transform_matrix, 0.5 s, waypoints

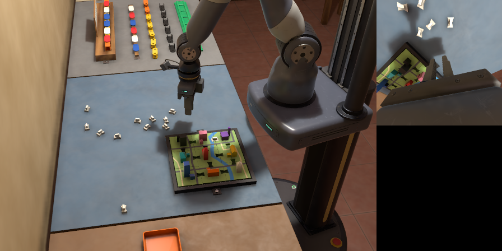R 361 -102 919, 0 1 -100, -56 -83 -1, 18. Base. Camera 753 916 1768, -27 -71 -64, -93 36 -1
matrix: 0.830 -0.558 0.005 0.361 -0.558 -0.830 0.010 -0.102 -0.002 -0.011 -1.000 0.919; gripper: 0.018
base: 0.000 0.000 0.000

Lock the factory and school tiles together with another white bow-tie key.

matrix: 0.661 -0.751 -0.004 0.392 -0.751 -0.661 0.002 -0.181 -0.004 0.002 -1.000 0.884
